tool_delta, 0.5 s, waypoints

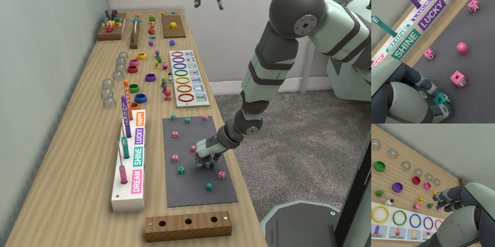R 83 269 1216, 0 100 0, -89 0 46, 81, tips 13 -10 103, 18 89 104, 3 90 105, -11 90 102. L 55 586 694, 1 99 14, 100 0 -7, 5, tips 13 -25 104, 13 -49 105, 6 -37 62, -9 -34 55. Base. Camera 600, -1 54 84, 100 1 0

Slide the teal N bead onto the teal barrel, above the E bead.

R499500500 L500500500500500500495t501492498i501506498m500500496r500500496 B500500499
